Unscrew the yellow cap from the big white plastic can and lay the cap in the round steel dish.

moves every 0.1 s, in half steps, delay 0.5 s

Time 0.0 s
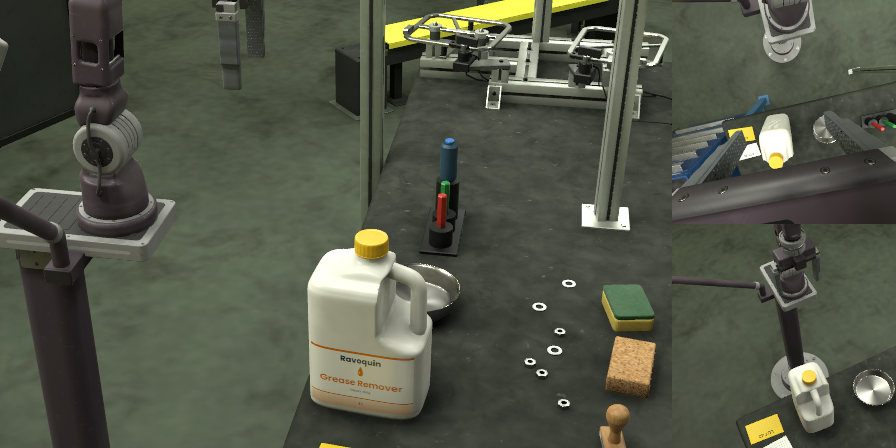C530 R468636598500600500520500598110e416590625

hold
R509504496500516500500
R523510488500538500500
R544518475500568500500
R560524463502594499500
R572532456502608499500
R577536453500614500500
R580538453497614500500
R580540453499614498500
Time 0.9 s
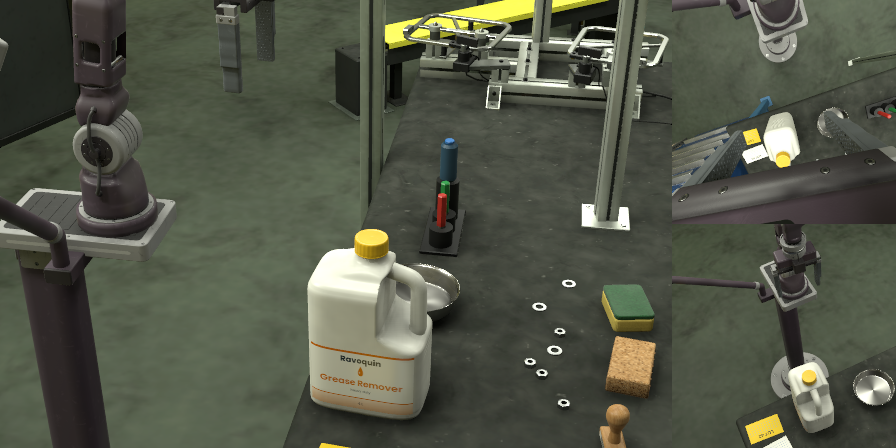C530 R471637596500600500536500593110e418590624

R577544456499612498500
R574550455499614498500
R572556456499614498500
R567562460499612498500
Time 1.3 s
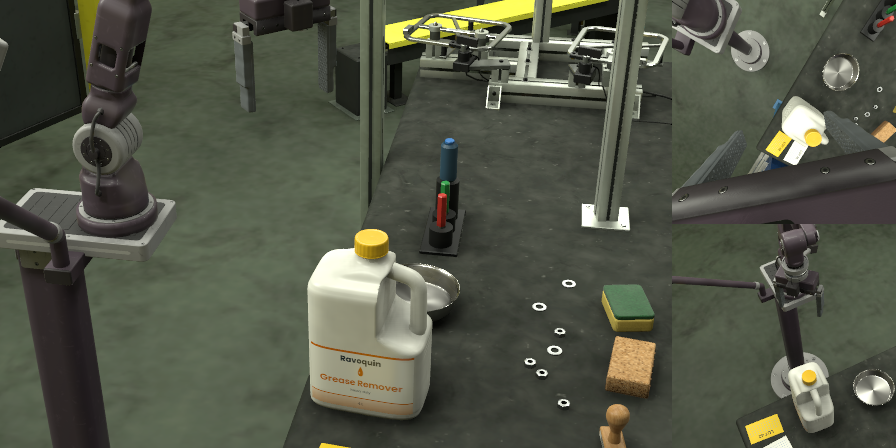C530 R485643588499600501590500544110e432593620

R557566466499612498500
R547570473499614498500
R531564482499602498500
R517552490499584498500
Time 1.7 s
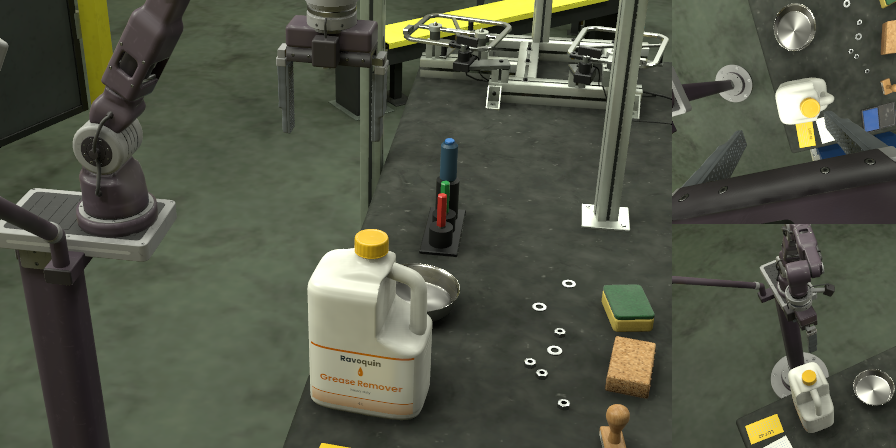C530 R500653579499600501594501467110e450600615

R506532495499554498500
R502514499499524498500
hold
hold
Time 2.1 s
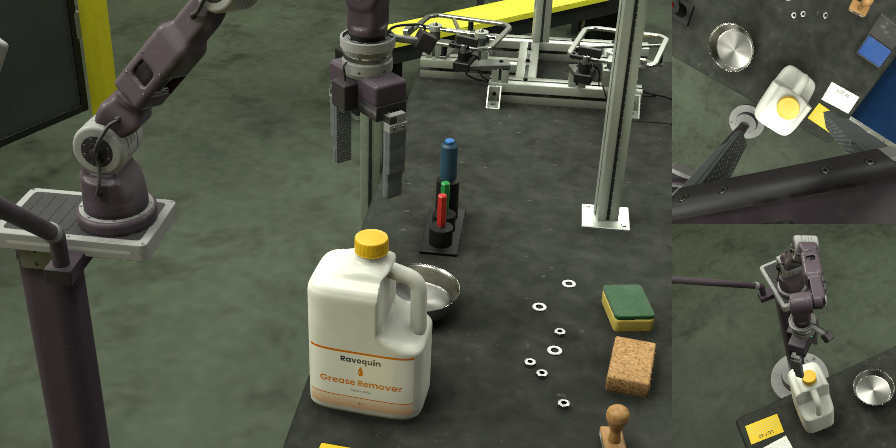C530 R511667572499600501538501407110e464611611

R500504500500498500460
R500524500500498500460
R498548501500500500460
R497570500
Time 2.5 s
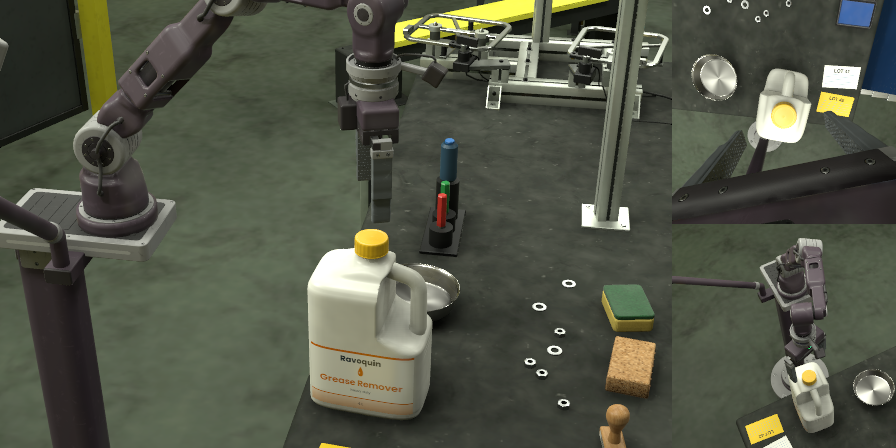C530 R511672571500600500514500401110e465611612

R497580500500500500473
R500570500
R500548500
R500526500
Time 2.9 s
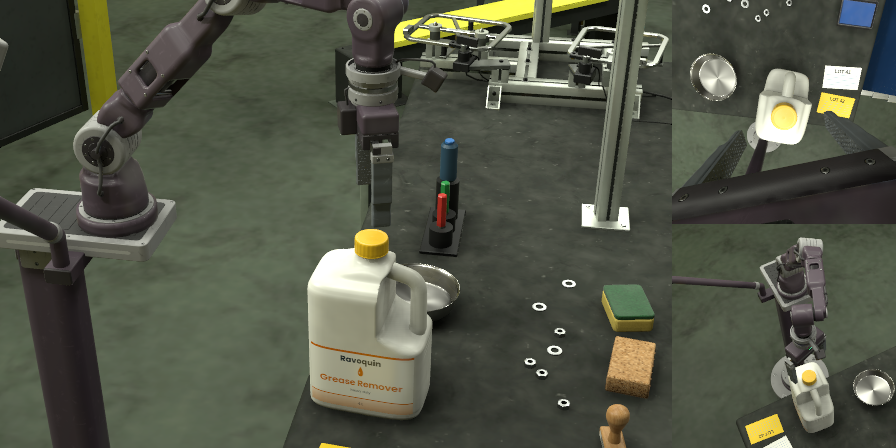C530 R511676571500600500515500401094e465611613

hold
hold
R500500500500500500460
R500500500500500500460
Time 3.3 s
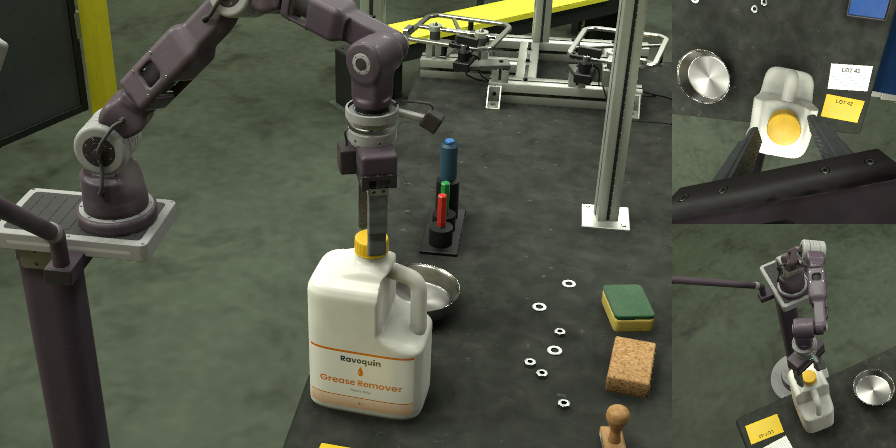C530 R511689571500600501515501401067e467612614

R500500500500500500460
R500498500500500500460
R500500500500500500490
R500500500500500500490
R500500500500500500490
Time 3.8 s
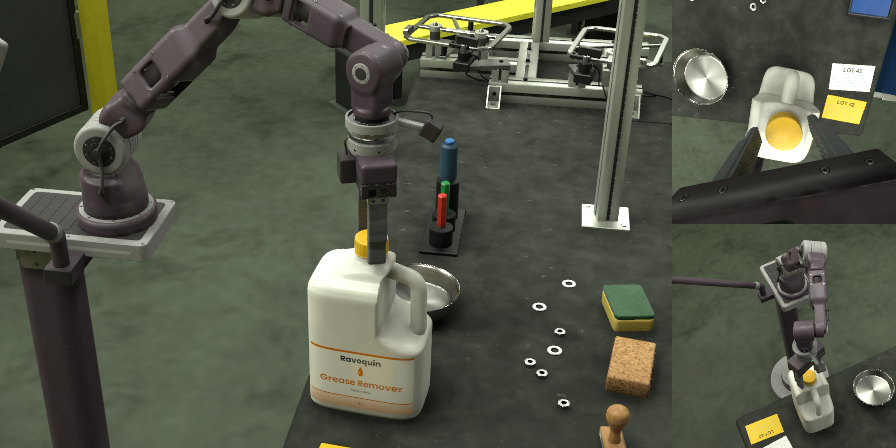C530 R511691571500600500515500401067e468613614

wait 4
R500510500
R500520500
R500522500500496500500
R500522500500492500500
R500522500500482500500
R500522500500470500500
R500522500500462500500
R500522500500462500500
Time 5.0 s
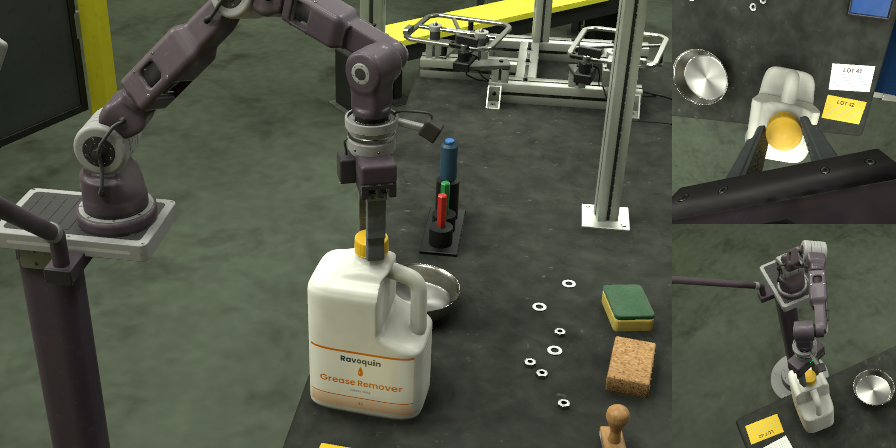C530 R511691571500600500515500401046e468613614

R500522500500474500500
hold
hold
R500522500500478500500
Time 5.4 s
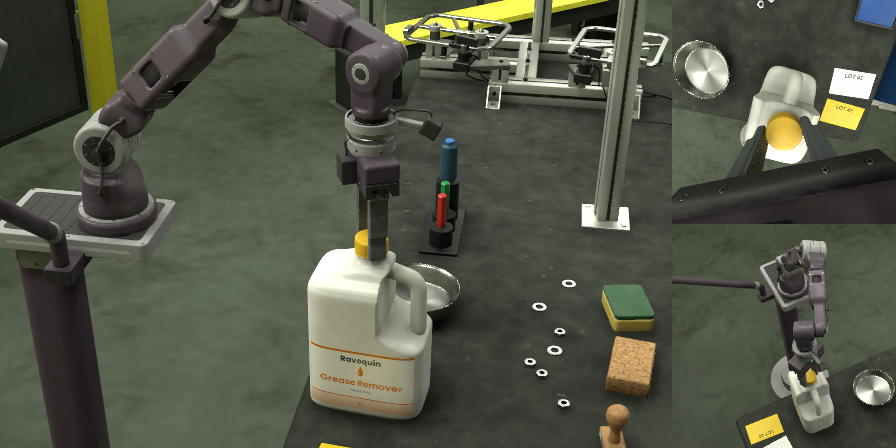C530 R511691571500600500529500404046e467613613

R500520500500458500500
R500516500500436500500
R500514500500420500500
R500510500500400500500
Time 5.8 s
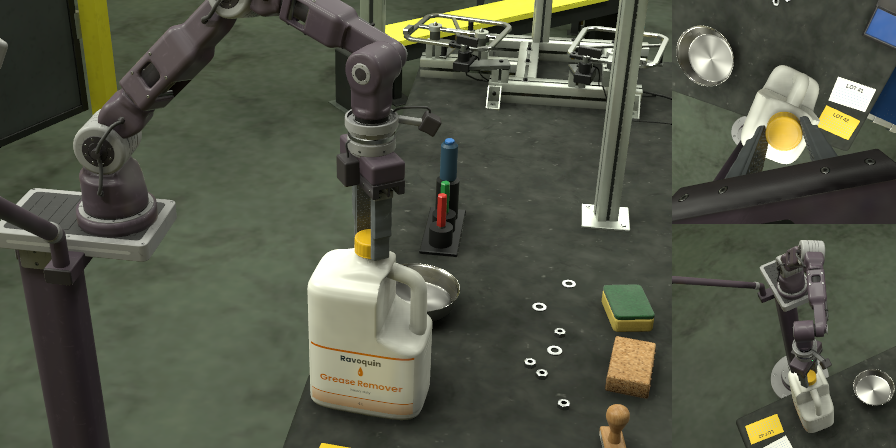C530 R511691571500600500538500408046e467612613

R500506500500386500500
R500502500500378500500
R500500500500376500500
R500500500499376498500
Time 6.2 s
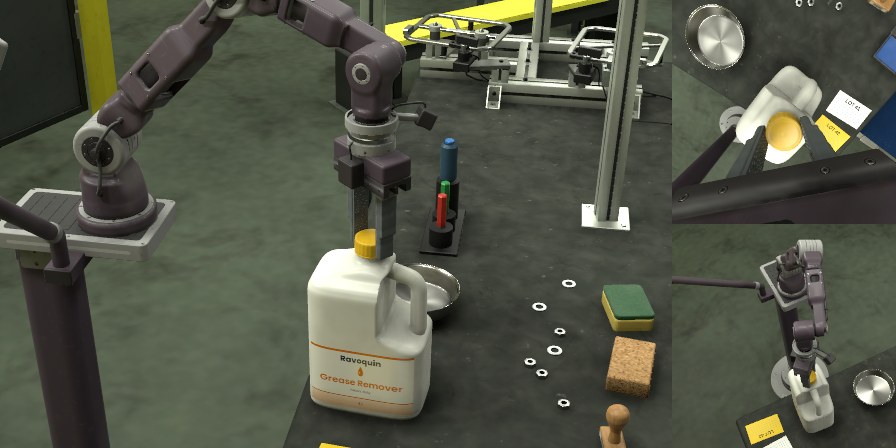C530 R511691571500600500570500429046e465611611

R500500500499378498500
R500500500499376498500
R500500500499376498500
R500500500500378497500
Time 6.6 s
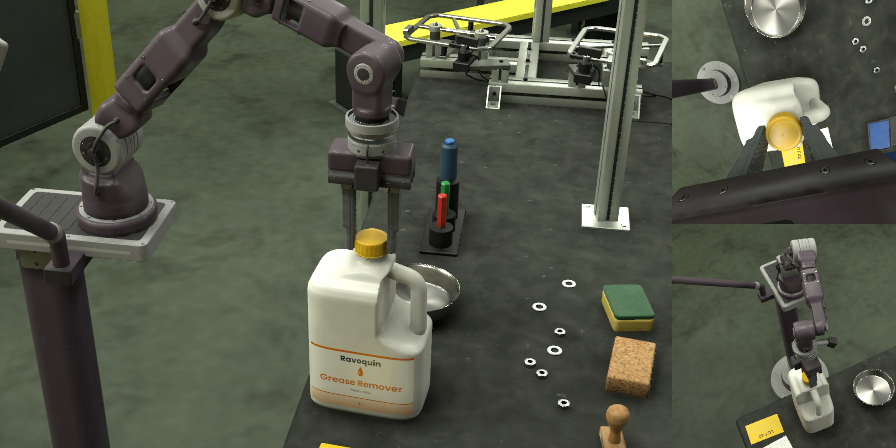C530 R511691571500600501600500490046e463610609

R500500500502378499500
R500500500500378497500
R500500500500376497500
R500500500502378499500
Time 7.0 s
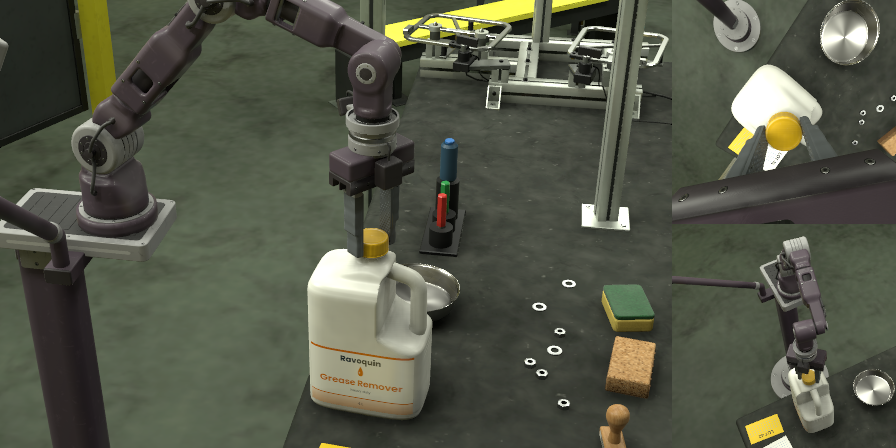C530 R511691571500600500565500576046e460609604

R500500500502378499500
R500500500502378499500
R500500500502378499500
R500500500502376499500
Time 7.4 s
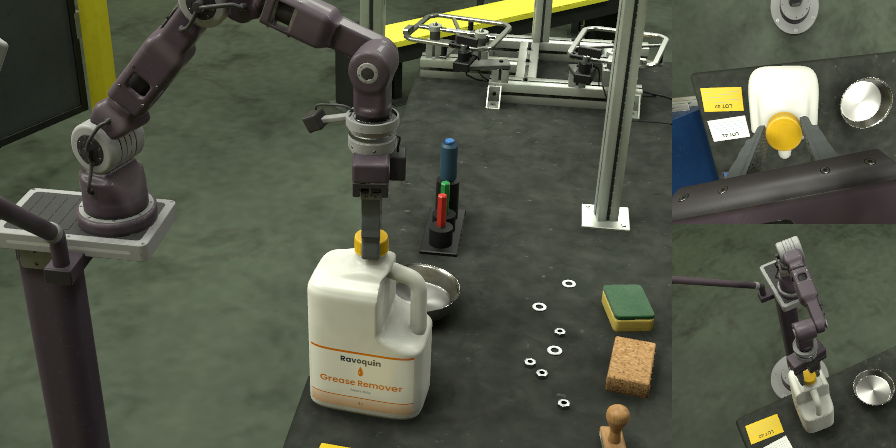C530 R511691571500600500497500600046e458609601

R500500500502376499500
R500500500502378499500
R500500500502380499500
R500500500502390499500
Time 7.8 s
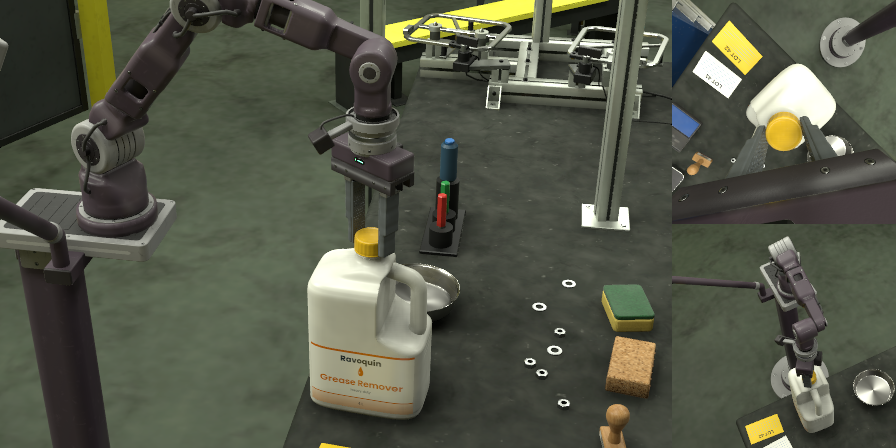C530 R511691571500600500423500564046e456609597

R500498500500406500500e490508473
R500488500499434498500
R500474500500462500500
R500462500500484500500
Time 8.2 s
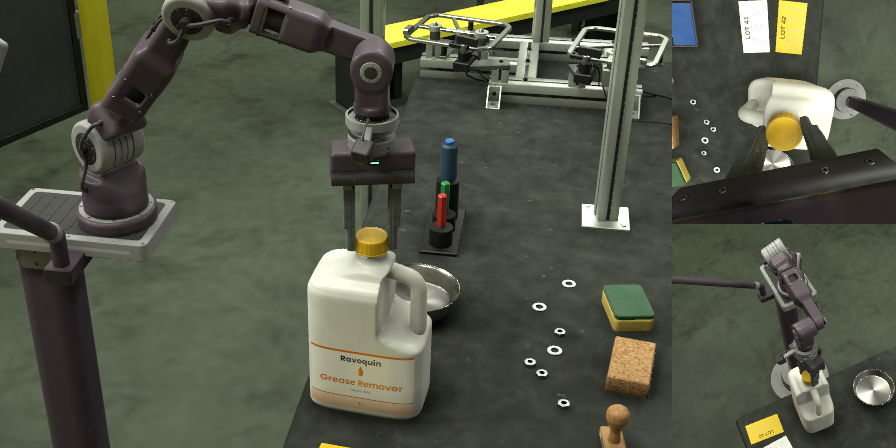C530 R511690571500600500403500474046e453610591

R501458502
R501470502
hold
hold
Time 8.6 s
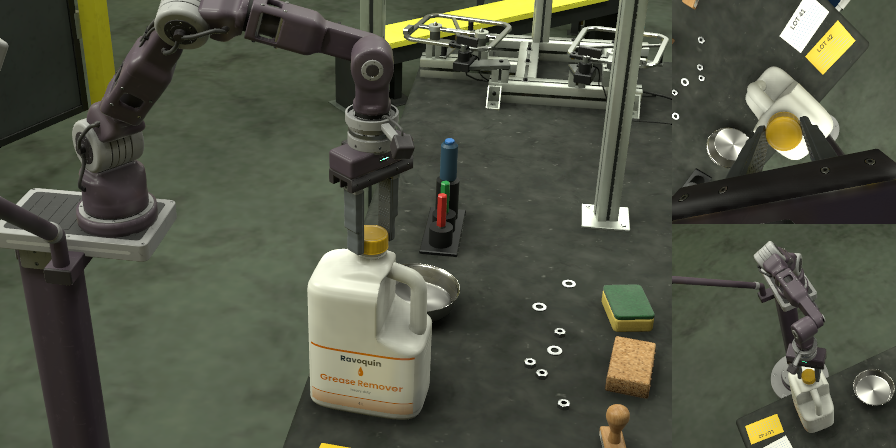C530 R511689571500600500426500433046e451611587

hold
R509500523
R519498553
R529496586
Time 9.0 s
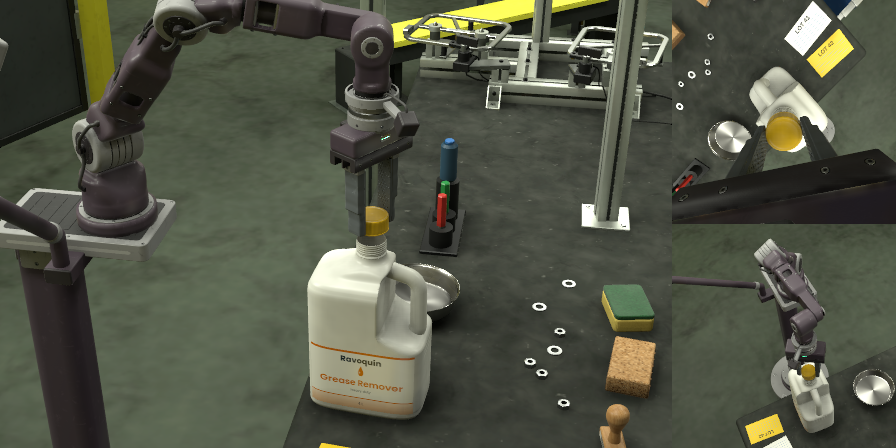C530 R511682571500600500429500430046e451610588

R535494608
R538494619
R542496623
R540506622
R542520621
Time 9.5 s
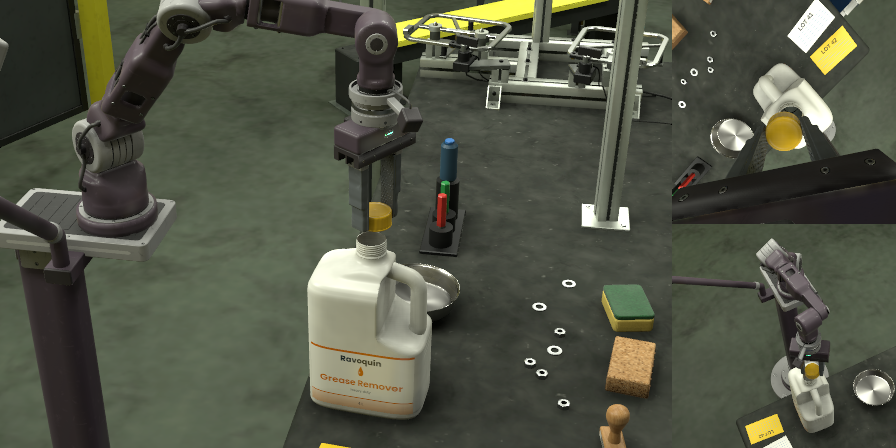C530 R513682576500600500429500430046e452610590

R538546611
R533570595
R525596574
R517612550
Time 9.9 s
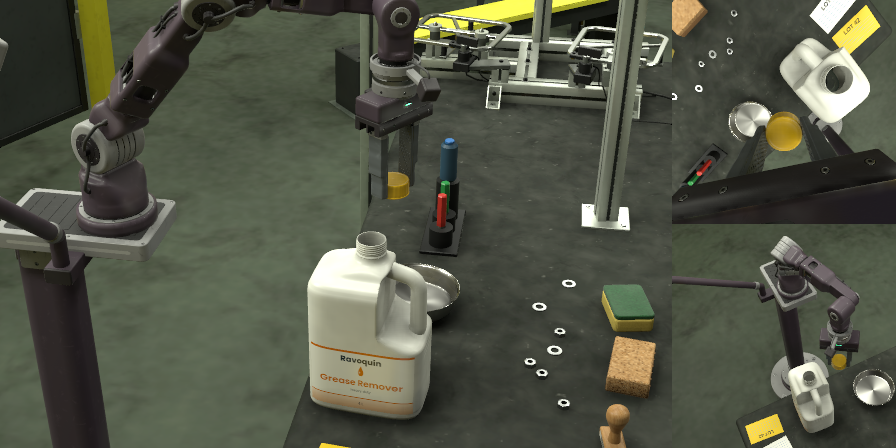C530 R521681598500600499429499430046e458609600

R510624527
R506630511
R501630502
R499630498
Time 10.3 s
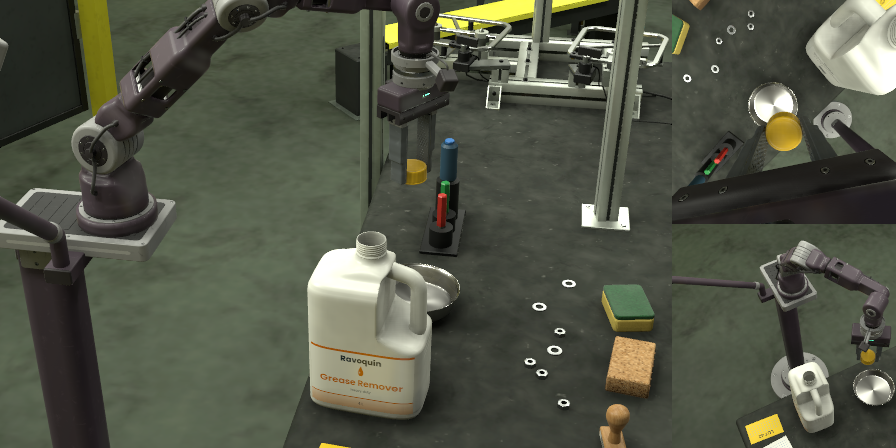C530 R528689620499600499429499430046e468614609

R500622497
R500614497
R500596497
R498578497
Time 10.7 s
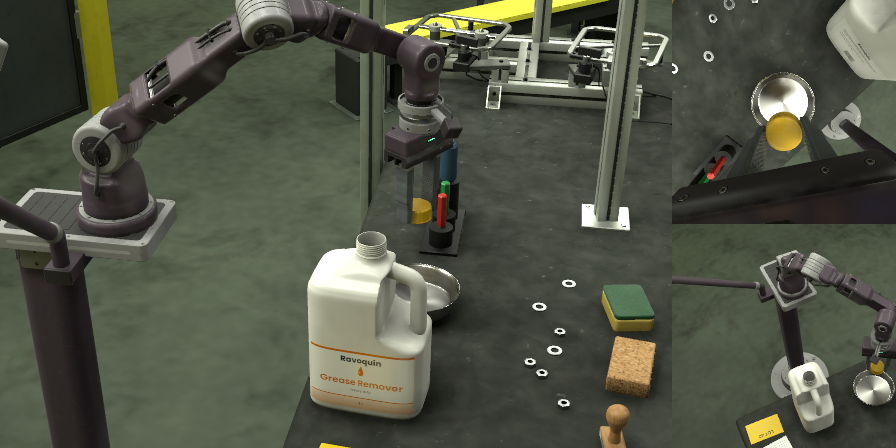C530 R531713627499600500429499430046e476622611

R500556497
R500538500
R502518499
R499506498
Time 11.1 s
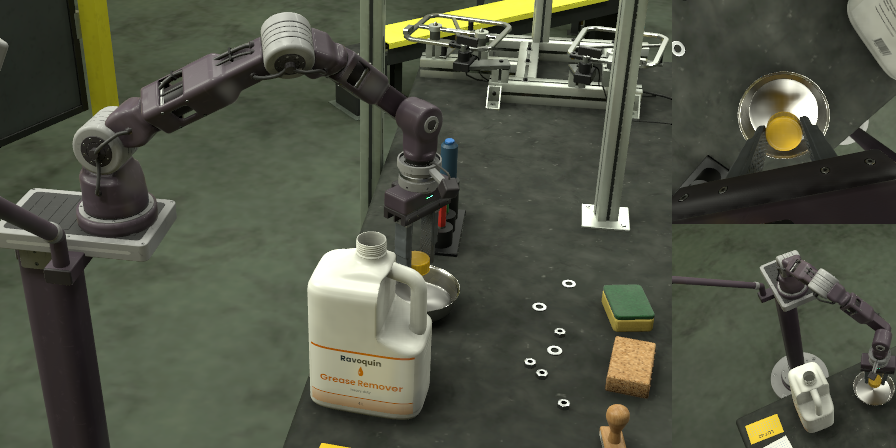C530 R531737628499600500429500430046e483633612

hold
hold
R500502500500500500518
hold
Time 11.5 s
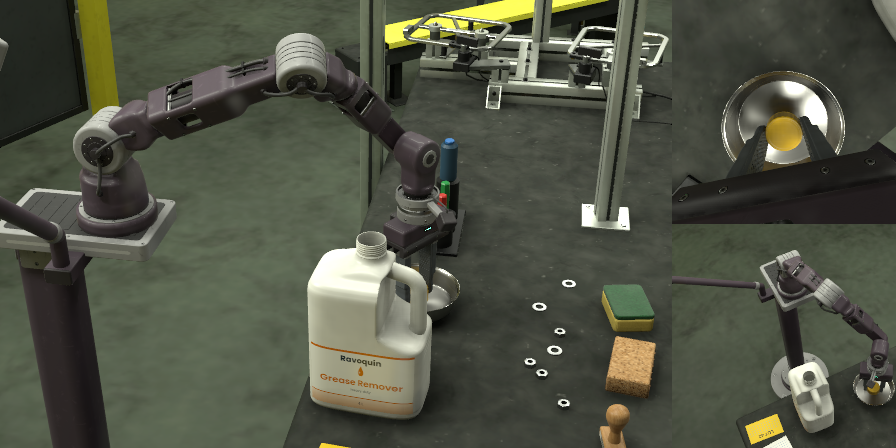C530 R531749627500600500429500430046e487640613

hold
hold
hold
hold
R500488500
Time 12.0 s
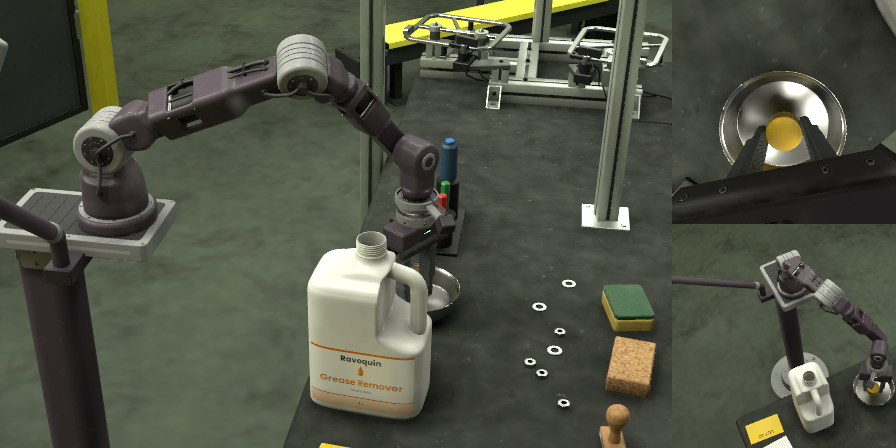C530 R531750627500600500429500430046e487640613

R500466500
R500438500
R500414500
R500402500
R500396500
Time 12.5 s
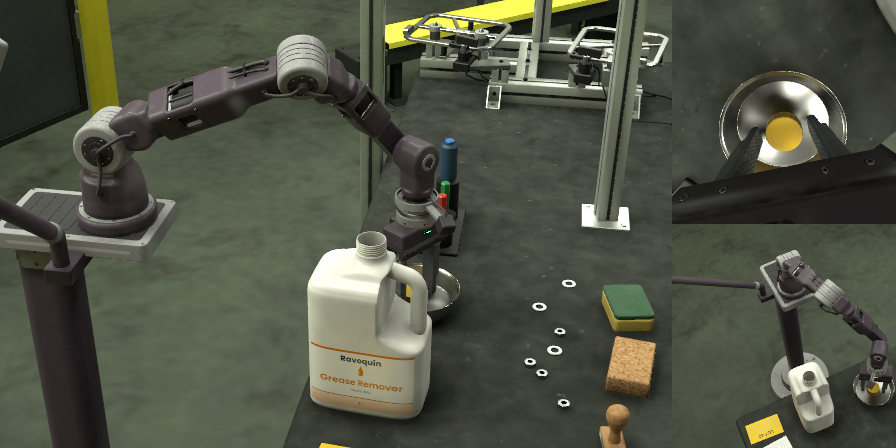C530 R531750627500600500429500430064e487640613

R500404500
R500422500
R500448500
R500476500
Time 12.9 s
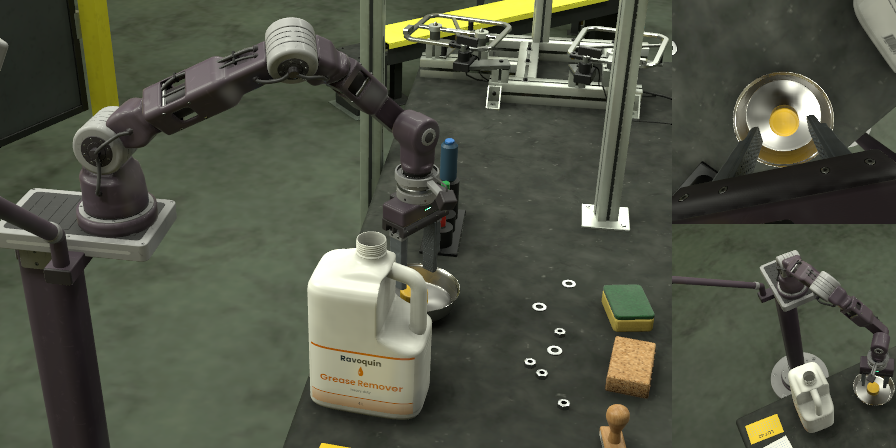C530 R531737627501600500429501430064e484633612

R500494500
hold
hold
hold
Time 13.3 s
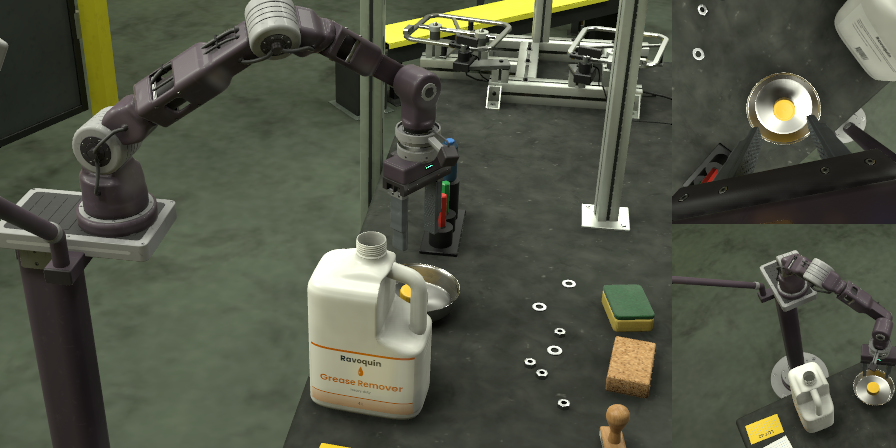C530 R531719627501600500429501430064e477624611

hold
hold
hold
hold
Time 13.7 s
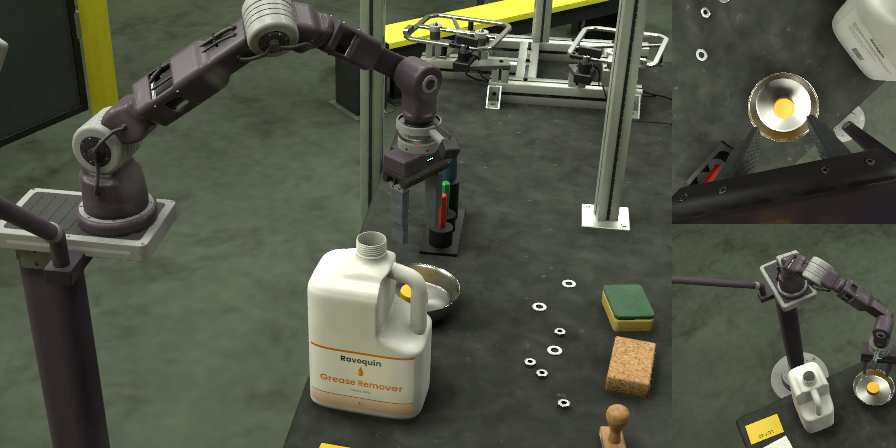C530 R531718627500600500429500430064e477623611

hold
hold
hold
hold
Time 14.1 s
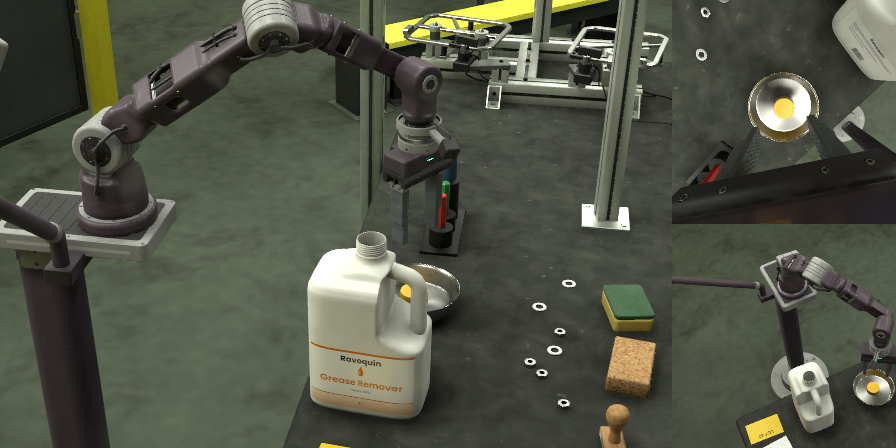C530 R531718627500600500429500430064e477623611

hold
hold
hold
hold
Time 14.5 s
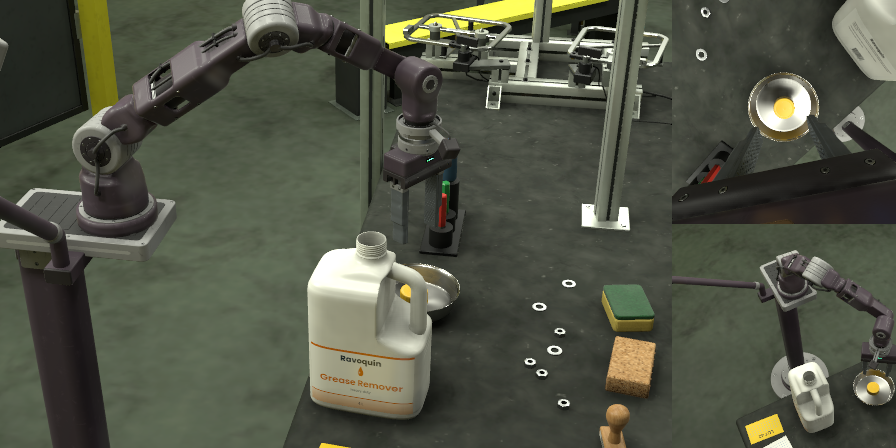C530 R531718627500600500429500430064e477623611

done
